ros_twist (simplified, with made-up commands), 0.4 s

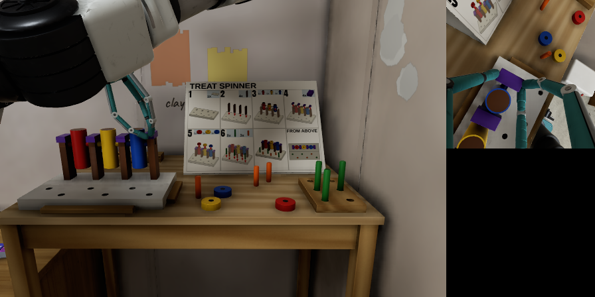R 397 -190 150, 1 -40 -92, -100 -8 2, 28, tips 0 -45 200, 7 4 199, -5 5 201. Camera -298 -439 287, 97 9 -24, 9 -100 -1

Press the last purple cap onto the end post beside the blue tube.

twist: {linear: {x: 0.007, y: -0.004, z: -0.006}, angular: {x: -0.12, y: -0.04, z: 0.00}}
gripper: {position: 0.013}
thumb: {thumb_x: 0.000, thumb_y: 0.000, thumb_z: 0.000}
index: {index_x: 0.000, index_y: 0.000, index_z: 0.000}
middle: {middle_x: 0.000, middle_y: 0.000, middle_z: 0.000}
